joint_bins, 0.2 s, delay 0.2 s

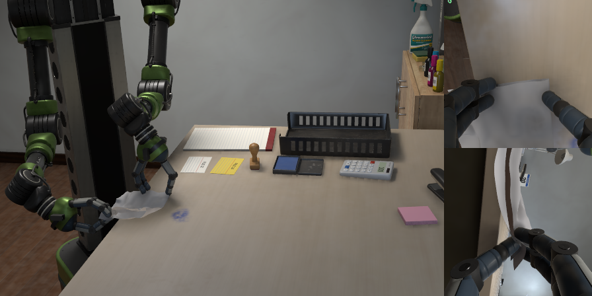R joints 26 11 79 -131 69 87, 648 -265 25, 65 76 0, -20 17 96, 0, tips 0 -7 146, 12 4 148, -12 4 147. L joints -38 31 76 -38 -93 -112, 579 -90 24, 0 0 -100, 81 58 -1, 55, tips 0 37 146, 12 -34 147, -12 -36 147. Torso joints 501. Camera 1964 -700 714, -80 48 -36, 53 84 -6

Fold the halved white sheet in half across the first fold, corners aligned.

128 128 128 128 128 128 0 128 128 128 128 128 128 128 128 128 127 145 99 127 135 139 92 128 126 128 128 130 128 128 130 128 128
